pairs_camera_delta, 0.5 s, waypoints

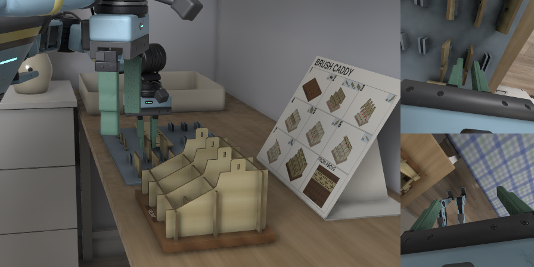R -96 -25 749, -2 97 25, -10 24 -96, 110. L -130 23 1499, -2 97 24, -96 5 -27, 18. Base. Camera 1200, 2 -97 -24

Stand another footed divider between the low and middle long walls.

L: position x=+0 y=-4 z=-1 grip=-18 | base forward=+0 left=+0 turn_left=+0.0
